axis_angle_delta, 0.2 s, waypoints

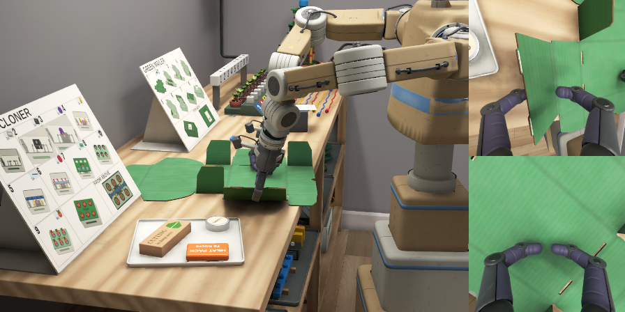R 462 -63 802, 22 17 -96, 59 -81 0, 13, tips 0 -15 129, 0 14 130. L 466 213 849, 22 -32 -92, -9 -95 31, 27, tips 0 21 130, 0 -22 131. Base. Camera 439 1738 1409, 5 -95 -29, -100 -5 0

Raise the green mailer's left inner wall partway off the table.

right position: -0.1 -0.1 -1.1; rotation: -0.66 0.74 -0.10 0.2; gripper: 3.1; thumb: 0.0 -0.8 0.6; index: 0.0 1.0 0.6
left position: -0.1 -2.6 2.7; rotation: 0.90 -0.03 0.43 1.2; gripper: 2.5; thumb: 0.0 0.0 0.0; index: 0.0 0.2 0.0
base: 0.0 0.0 0.0
